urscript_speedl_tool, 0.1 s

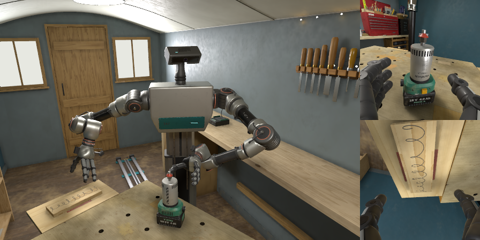R -500 600 1049, -30 90 -32, 74 0 -68, 120, tips 0 -70 145, 23 102 129, 0 68 147, -23 102 129. L -1 566 962, -45 7 -89, -89 0 45, 99, tips 0 59 145, 23 -58 147, 0 -58 147, -23 -57 147. Base. Camera 720, -1 30 95, 100 2 0

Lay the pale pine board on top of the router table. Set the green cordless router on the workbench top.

halt
